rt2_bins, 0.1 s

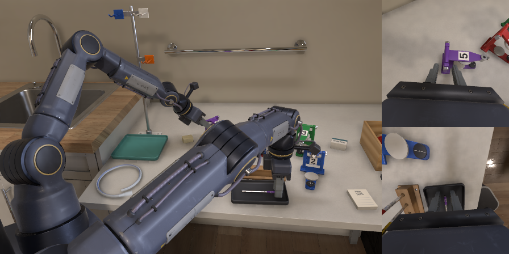R 651 23 19, 0 0 -100, -59 -81 0, 24. L 651 436 63, 66 8 -74, 12 -99 0, 34. Camera 111 -533 615, 40 80 -45, 88 -47 -7

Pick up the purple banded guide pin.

0 128 128 127 128 128 128 200 128 128 128 128 128 128 177
